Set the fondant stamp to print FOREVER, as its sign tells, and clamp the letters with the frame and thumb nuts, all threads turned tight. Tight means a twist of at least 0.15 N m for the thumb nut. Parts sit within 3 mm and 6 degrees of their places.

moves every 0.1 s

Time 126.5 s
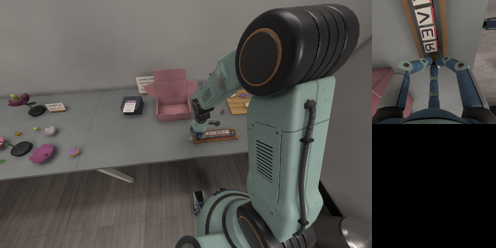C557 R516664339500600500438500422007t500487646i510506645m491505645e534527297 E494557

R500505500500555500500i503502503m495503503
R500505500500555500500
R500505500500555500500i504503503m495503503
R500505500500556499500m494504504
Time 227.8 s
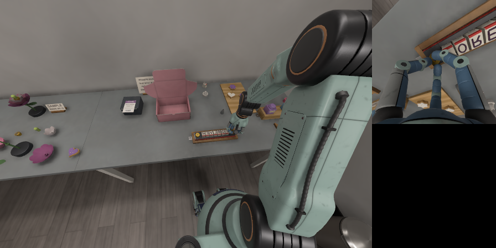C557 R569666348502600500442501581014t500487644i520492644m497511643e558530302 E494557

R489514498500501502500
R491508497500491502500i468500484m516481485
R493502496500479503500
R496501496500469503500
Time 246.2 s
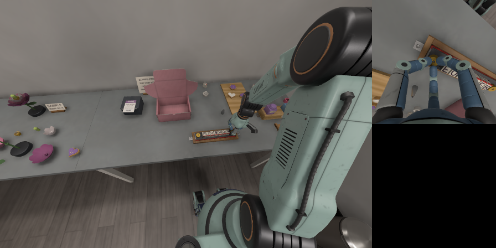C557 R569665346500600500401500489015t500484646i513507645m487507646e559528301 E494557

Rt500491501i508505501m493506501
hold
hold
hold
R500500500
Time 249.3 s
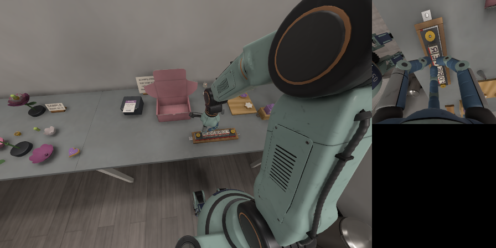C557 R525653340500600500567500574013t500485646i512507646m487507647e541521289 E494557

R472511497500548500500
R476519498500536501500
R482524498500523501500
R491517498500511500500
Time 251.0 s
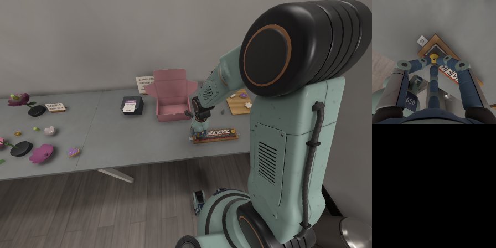C557 R516662339500600500594500535013t500485646i512507646m487507647e535526295 E494557

R501503500
R501506500
R501509500
R500509500
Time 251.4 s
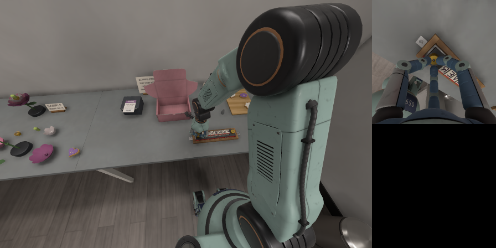C557 R516665339500600499594500535013t500485646i512507646m487507647e534527297 E494557

R500509500
R500510500
R500513499i502501502
R500516499500502500500t500503499i500500501m504498498
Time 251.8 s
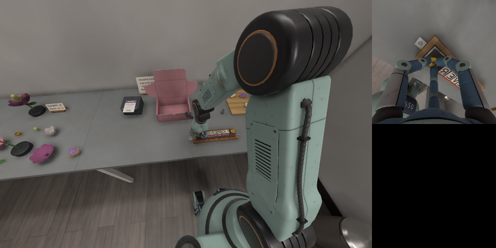C557 R516666340500600501594500535012t500485646i511507644m487507646e533528299 E494557

R501516499499512500500t500508497i494496498m511494495
R502516500499522500500t500514493i486491492m519489489
R503516501499527500500t500521489i477487485m527484481
R504515503499528500500t500521488i479488484m527481478
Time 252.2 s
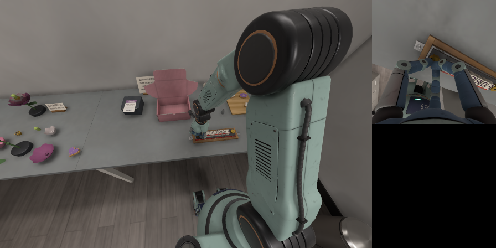C557 R516666339499600500600501504002t500489643i498500637m493511644e534528300 E494557

R505514504500529499500i486492489m525480480
R506514504500529499500t500519489i495495495m522480481
R507514504500528499500t500517491i504501504m519480483
R509513504500527498500t500515493i507504507m515480486
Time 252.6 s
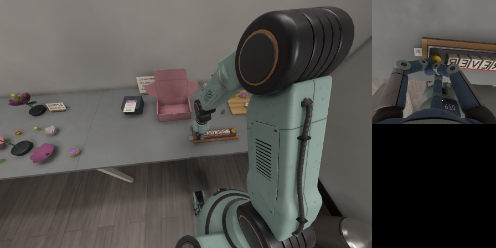C557 R517666339498600500593502463009t500488643i490494631m500514642e535528300 E494557

R509513505500517498500t500515494m512480488
Rt500514495i505503505m508482491
Rt500511496i508504505m503485495
Rt500508498i510505507m499487498
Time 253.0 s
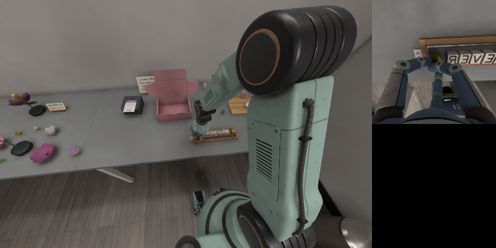C557 R517666339498600501590502455005t500486644i496498636m501513642e535528299 E494557

R509512506t500505500i513507508m494490501
R504506504t500503501i513507508m492491502
R500500501499500497500t500504500i510507506m495492500
R499499500t500505499i506505504m501492497
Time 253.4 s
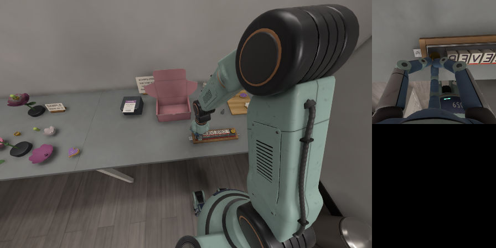C557 R516665337499600500590501456003t500487645i507503643m493505644e534527297 E494557

Rt500498502i507505505m495501502
hold
Rt500497502i505504504
Rt500491502i511508504m492504501
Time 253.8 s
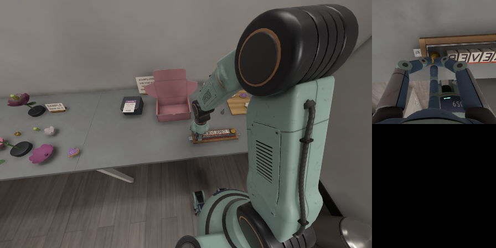C557 R516665337500600500590500456009t500486647i508504644m488507646e534527297 E494557

Rt500487501i516511503m491505500
Rt500489500i518512503m493504500
Rt500497499i517511503
Rt500502499i515509504
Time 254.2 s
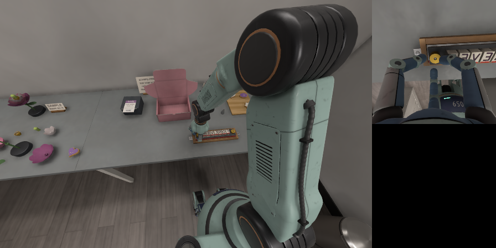C557 R516665337500600500590500456031t500475647i519512645m480511647e534527297 E494557

Ri513508504
Ri510506504
hold
hold
R504502504500490501500i509505504
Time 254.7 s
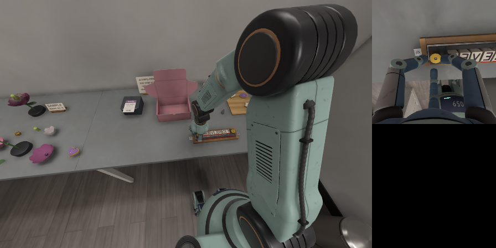C557 R516665337501600500590499456030t500477646i520512645m480511647e534527297 E494557

R506502507500478501500
R503502505500469500500i511505505
R499503502500465500500
R499502500499476500500i508506503
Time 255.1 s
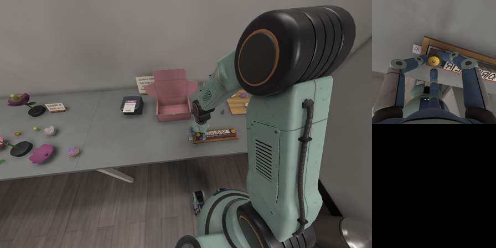C557 R516666339500600500600500496035t500477646i527515649m480511647e534528298 E494557

Ri496498499
R500500500500499501500i492496497
Ri492496497
R500500500500500500500i495498498
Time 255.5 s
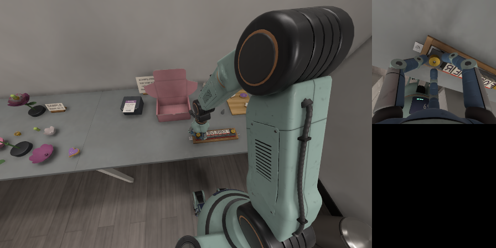C557 R516666339500600500600500504032t500477646i522513647m480511647e534528298 E494557

hold
hold
R500500500500496500500
R500499500500493500500
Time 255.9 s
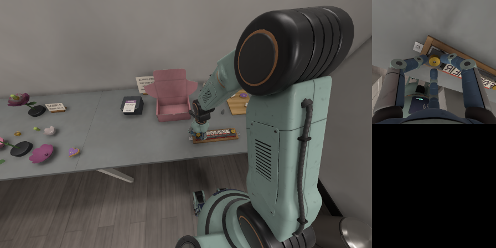C557 R516666339500600500600500507030t500477646i520512647m480511647e534528298 E494557

R500496500500495500500
R500493500
R500491500
R500491500
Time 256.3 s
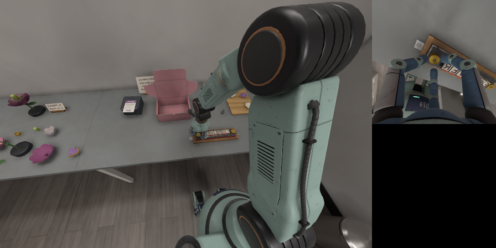C557 R516663339500600500599500511030t500477646i520512647m480511647e535526296 E494557

R500494500
hold
hold
hold
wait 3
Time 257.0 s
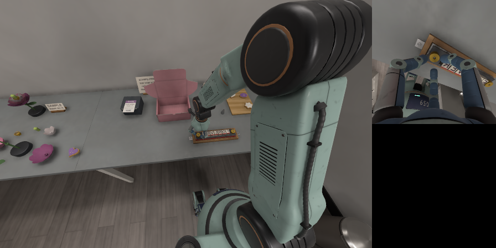C557 R516661339500600500599500511030t500477646i520512647m480511647e535526295 E494557

R505487500500498500500t500504500i496497500m504498500
R513475501500494500500
R530476503500482500500t500504500i496497500m504498500
R546484506499470500500t500504500i495498500m505497500
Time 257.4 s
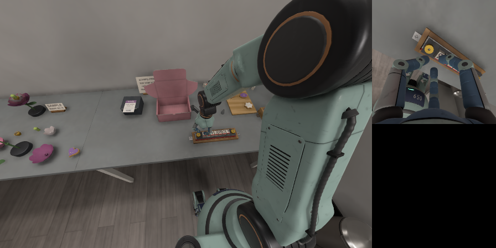C557 R523653340500600500597500525022t500481646i517509647m484509647e540521290 E494557

R552492507499465500500t500504500i496498500
R554497507500462500500t500503499i495497498m505497498
R555500506500460499500t500512495i484491491m516491491
R555503506500461499500t500504498i494497497m506497497
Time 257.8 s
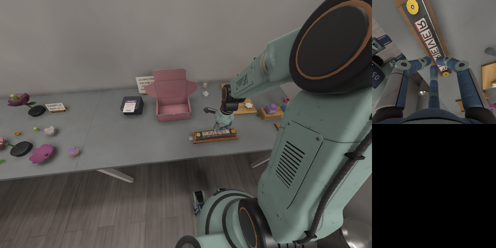C557 R547651343499600500569500572006t500487645i509505644m491505644e549520289 E494557

R554509507500462499500t500508496i489494494m511494494
R549515507500465500500t500495503i506504504m494504504
R535521505500475499500
R519524503500488499500m494504503
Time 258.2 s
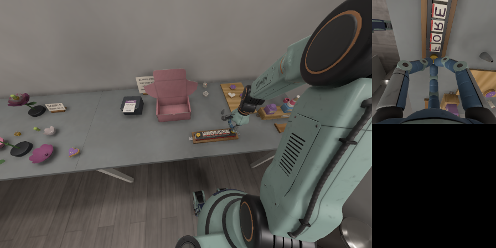C557 R567658345499600500528500596007t500487646i510505645m491505645e557524295 E494557

R507516501500496499500
hold
R500500499
hold
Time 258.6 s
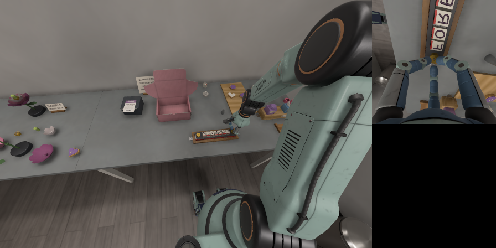C557 R569661346500600500524500597013t500485647i512507647m488507646e559526298 E494557

hold
hold
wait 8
R501503502
R502507503
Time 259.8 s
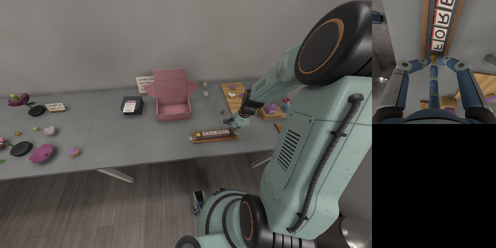C557 R569662346500600500524500597013t500485647i512507647m488507646e559527299 E494557

R501509502
R500509501
R500509500
R500510500
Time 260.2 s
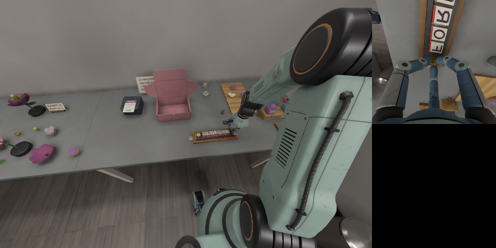C557 R569665347500600500524500597013t500486646i512507647m488507646e559529301 E494557

R500513500
R500516500500502500500
R500516500500515500500t500501500i496497498m502498499
R501516501500529501500t500503499i492495496m505496498
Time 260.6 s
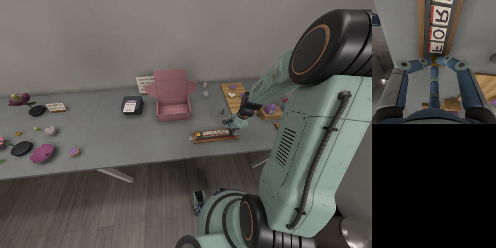C557 R570666347501600500533500594012t500487645i513507646m489509645e560529302 E494557

R500515501500536501500
R500515501500537500500m504495498
R499515501500537499500t500503500i488498496m504494498
R499514501500535499500t500504500i487499496m504492498
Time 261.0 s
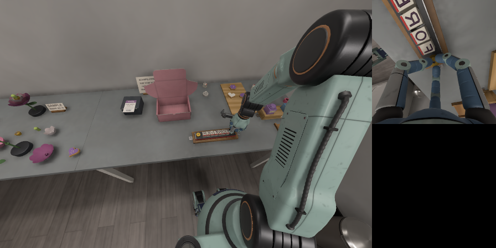C557 R570666347500600500577500564013t500488643i517501645m492512644e560529303 E494557

R500514502500523500500i484499495m505490497
R500514502t500505499m505488496
R500514503500503499500t500506498i482500493m505487495
Rt500507498i481499493m506487494
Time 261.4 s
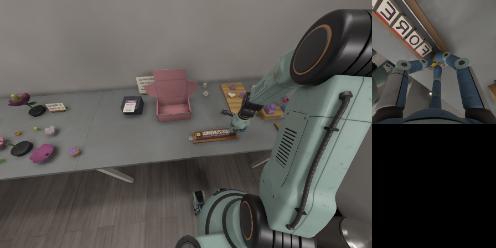C557 R570666347499600500587500548013t500488643i518500645m494513644e560529302 E494557

Ri479498492m507486494
R500514503500504499500t500508497m508485493
R500514502500517499500t500509497i477497491m509485493
R500514502499528499500t500510496i476497489m510484491
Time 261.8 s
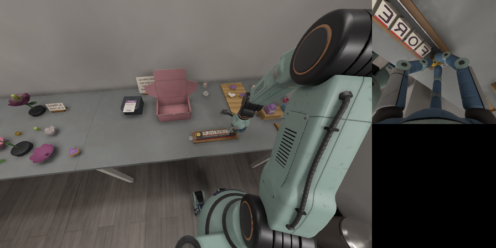C557 R570666346500600501592500539014t500489643i518499645m495514644e560529302 E494557

R500514503499521499500
R501514503500509499500t500511495i474498488m510481490
Rt500511495i473497488m511480490
Rt500512495i472497487m511480489
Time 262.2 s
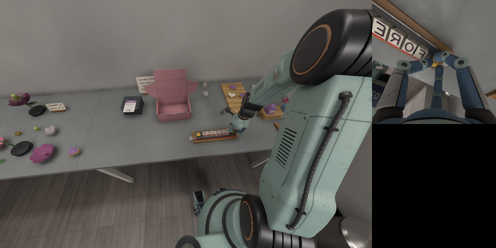C557 R570666346499600501598500522014t500489643i518497645m497516644e560529302 E494557

R501513503499499499500t500513494i472497486m512479488
R501508503499489499500t500514494i471496485m513479487
R501502503499478500500t500515493i470496484m514478486
R501501502500469500500t500516492i470495483m516478485
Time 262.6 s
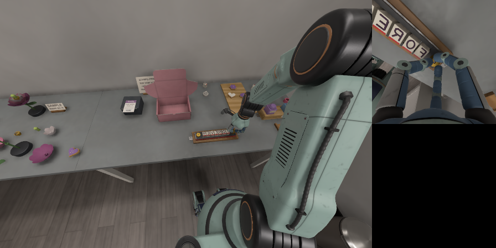C557 R570666346499600500592501538013t500488644i516498645m493514645e560529301 E494557

R500500501500464499500i470493482m519479483
R500500500500468499500t500515492i475495486m518482486
R501500499500476500500t500512494i481495489m517486488
R501501499500480500500t500509496i485497492m515489491
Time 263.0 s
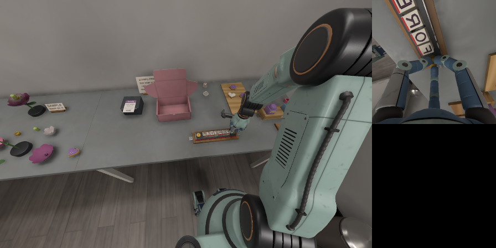C557 R570665346500600500566500575010t500487645i511502646m487508646e560529301 E494557

R501501499500481500500t500507497i488498494m512492493
R501501499500481500500t500505497i491498495m510494494
R501501499500483500500t500504498i494499496m508496496
R501501500500489500500t500503499i496499497m506498497
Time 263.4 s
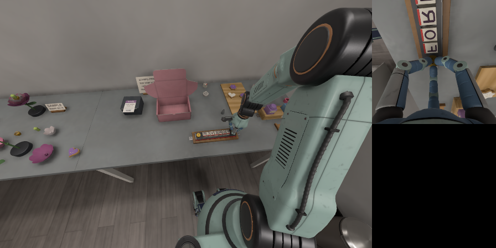C557 R569665346500600500544500590010t500487645i510505646m487506646e560529301 E494557

R501501500m506498497
Rt500505498i493497496m508497496
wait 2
Rt500501499i497499498m505499497
Rt500495500i504503500m498502499
Rt500491501i509506501m494505501
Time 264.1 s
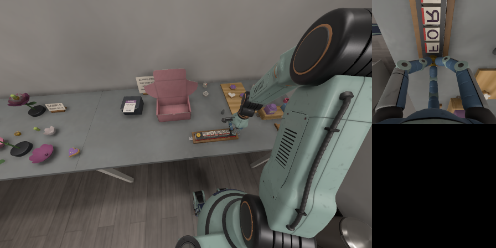C557 R569665346500600500540500591011t500486645i510506645m487506645e560529301 E494557

Rt500490502i510506502m493506502
Rt500492501m494504501
Rt500498500
Rm499500500
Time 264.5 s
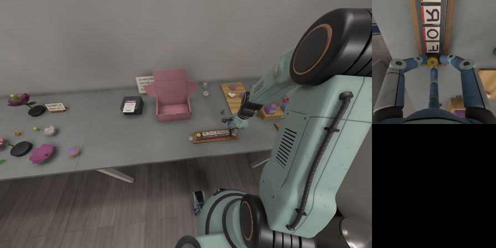C557 R570665346500600500540500592031t500476646i520511647m480512646e560529301 E494557

R500499500t500501500
R500497500
R500494500
R500491500
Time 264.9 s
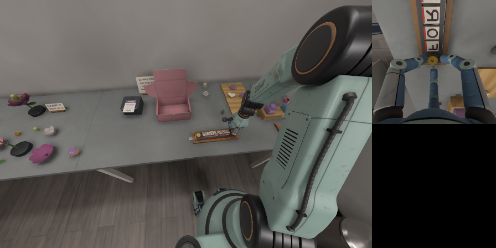C557 R570663347500600500540500592030t500477646i520512647m480511647e559528300 E494557

R500491499
R500495500
R500499500
R500500500
hold
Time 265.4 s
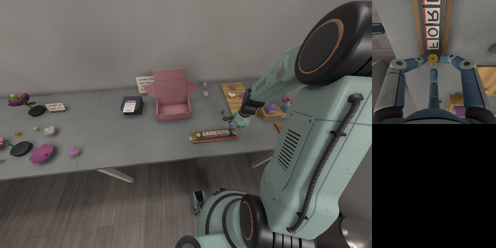C557 R570661346500600500540500592030t500477646i520512647m480511647e559527298 E494557

hold
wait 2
R500493500
R500485500
R500482500
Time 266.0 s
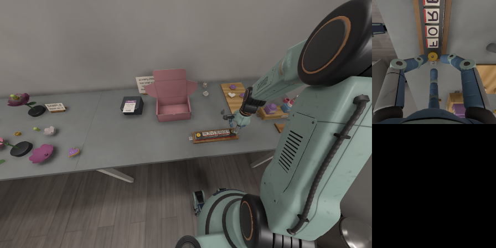C557 R570659346500600500540500592030t500477646i520512647m480511647e559525296 E494557

R500485500
R500491500
hold
hold
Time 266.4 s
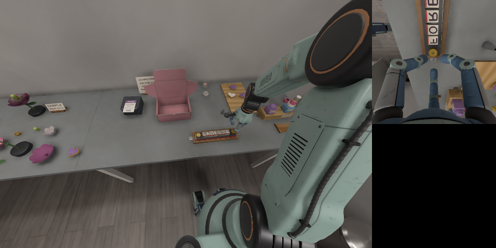C557 R570654346500600500540500592030t500477646i520512647m480511647e558523293 E494557

R499482497510500498500t500494500i505503500m495503500
R498464493520500496500t500482500i515509500m485509500
R498458490523500496500t500472500i525514500m475515500
R499464492520500496500t500466500i531518500m469518500
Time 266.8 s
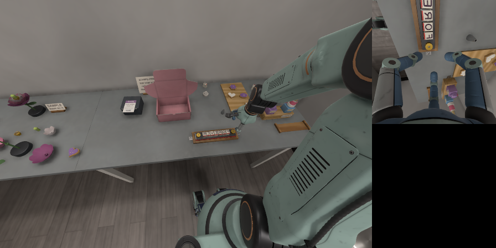C557 R569641345504597524540476589062t500460647i533519647m467519647e554514276 E494557

R500479497511500498500t500464500i533519500m467519500
Rt500471500i528516499m472516499
R500500501500500500500t500484500
Rt500491499
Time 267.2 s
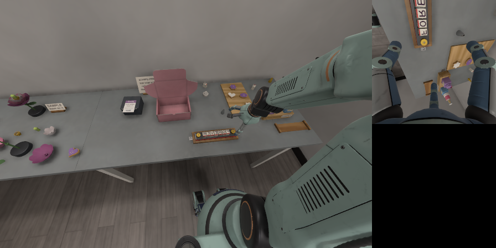C557 R569636344506594533539467586142t500421647i569540647m431540647e553511267 E494557

hold
Rt500499499
hold
hold
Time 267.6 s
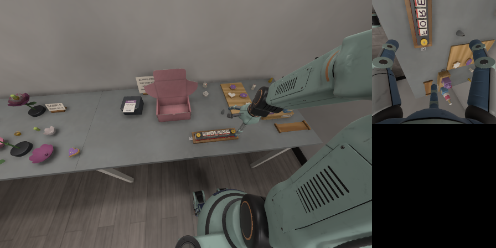C557 R569636344506594533539467586142t500418646i571541647m429541647e553511268 E494557

hold
hold
hold
hold
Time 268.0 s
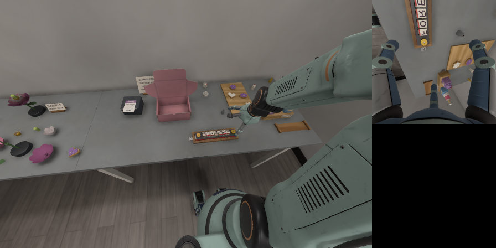C557 R569636344506594533539467586142t500418646i571541647m429541647e553511268 E494557

hold
hold
